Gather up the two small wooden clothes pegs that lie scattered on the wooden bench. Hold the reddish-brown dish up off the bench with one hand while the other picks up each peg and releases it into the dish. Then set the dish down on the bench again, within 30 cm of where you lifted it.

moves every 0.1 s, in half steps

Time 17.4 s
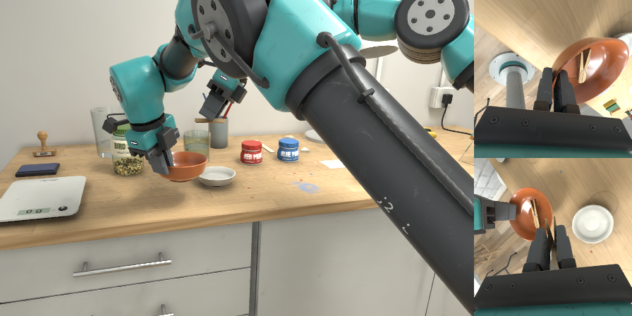C519 R480557466449584480519533592013 L462577438518595526551468580007

R457548423481500501500
R456556440484500501500
R456562457487500502500
R457564466488500501500
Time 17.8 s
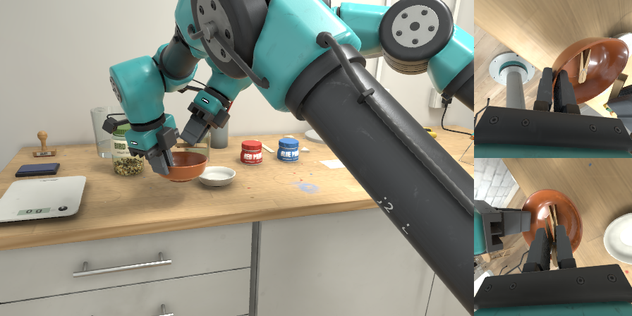C519 R471570454449581471519544588013 L462577438518595526551468580007

R467552477490500500500
R477534484493502500500
R488516494
R496504498498500501500
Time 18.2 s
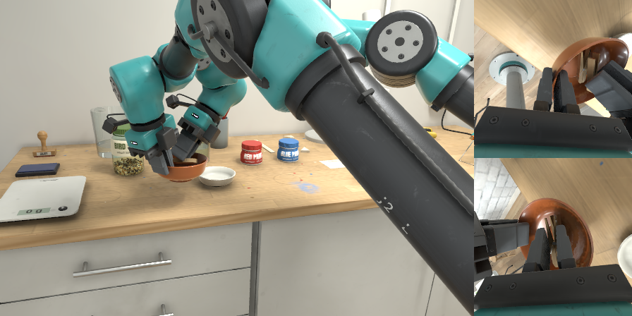C519 R466576451448580468520547586013 L462577438518595526551468580007

hold
R501500502
R501500502500500500513
hold
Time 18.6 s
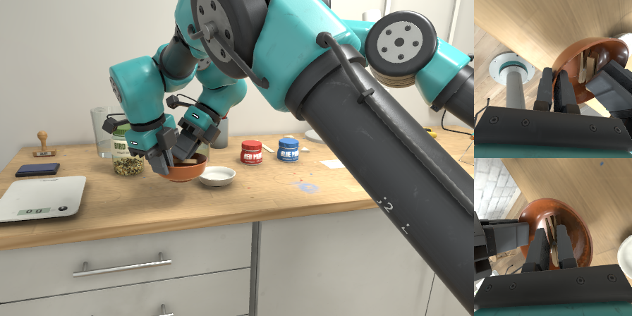C519 R467576451448579468519548586019 L462577438518595526551468580007

R500500500
hold
R500498500
R505490504
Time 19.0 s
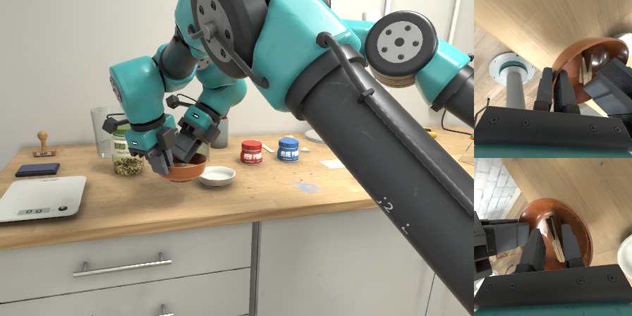C519 R467576451448579468519548586026 L462577438518595526551468580007

R513480508
R526464516
R539448524
R552440533 L488498496
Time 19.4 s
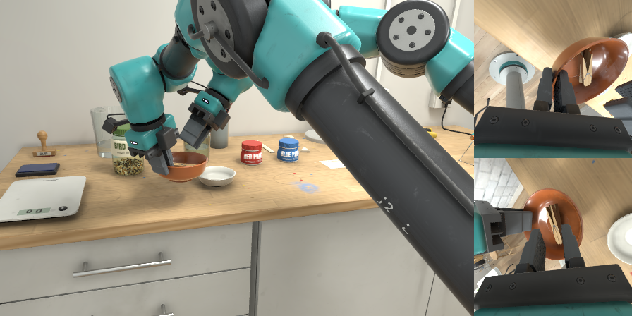C519 R473567455448579468519548586026 L462577438518595526551468580007

R559448537 L468500493
R563460539 L442504486502502499500
R561474538 L425512483502504499500
R546484529 L424532482503504501500
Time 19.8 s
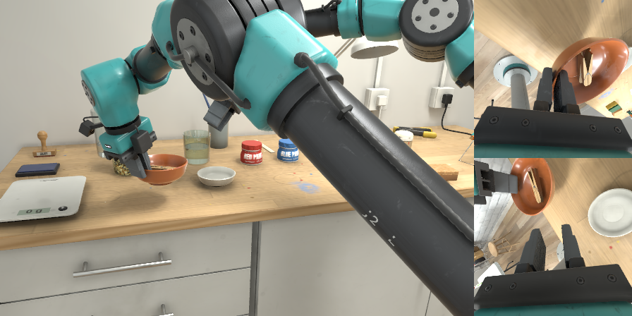C519 R485560463448579468519548586026 L451578435519595526552468579007

R527490518 L441552485503504501500
R513496508 L467558491503504501500
L489552498
L500540500
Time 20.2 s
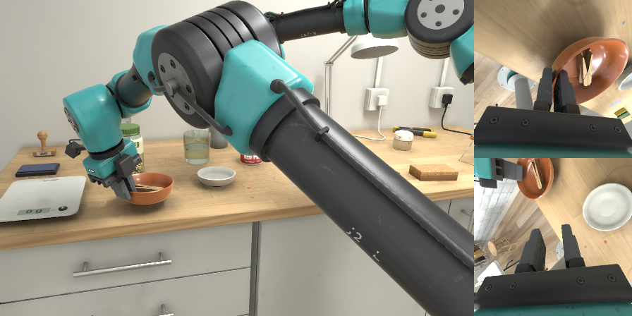C519 R489558465448579468519548586026 L443591434519594527555467577007

L500526500502500499500
hold
L500504500
hold
hold
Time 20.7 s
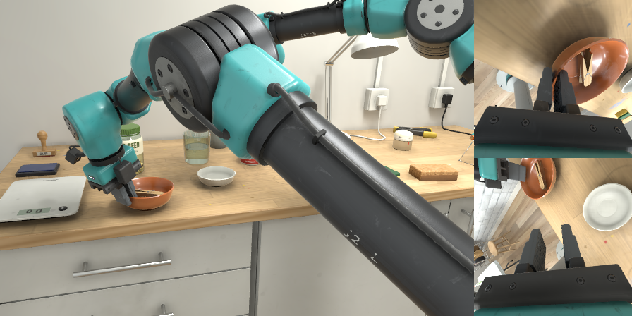C519 R489558465448579468519548586026 L443593434520594528555466576007

L502504499498500501528
hold
L500502500
hold
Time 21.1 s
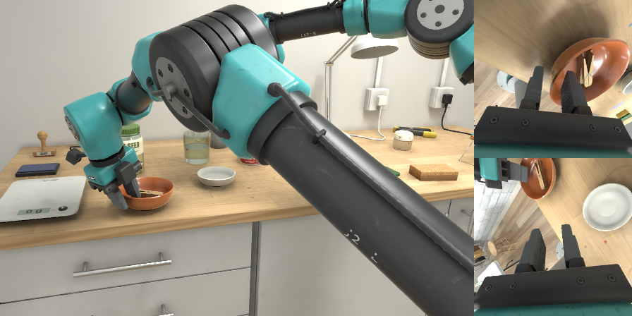C519 R489558465448579468519548586026 L443593434519594528555466577032

hold
hold
L499492498
L495478493
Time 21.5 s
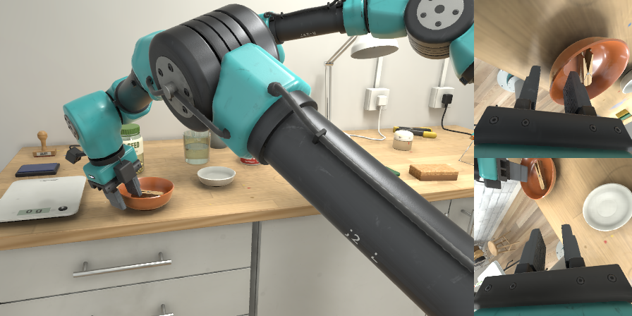C519 R489558465448579468519548586026 L443592433519594527555467577035

L491454487
L486428480
L485410479
L486402480
